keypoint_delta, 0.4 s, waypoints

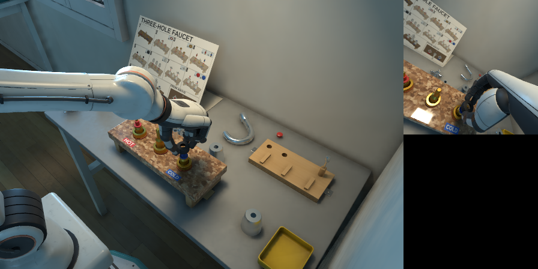R -56 601 574, 0 100 0, 73 0 68, 28, tips 22 40 177, 34 89 178, 9 89 178, -15 61 79, -31 60 72. Base. Camera 777, 0 70 71, 100 1 0

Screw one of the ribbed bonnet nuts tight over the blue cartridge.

R500512499511500512489500492t501513497i499494499m500494498r500500500l501500500 B500500500
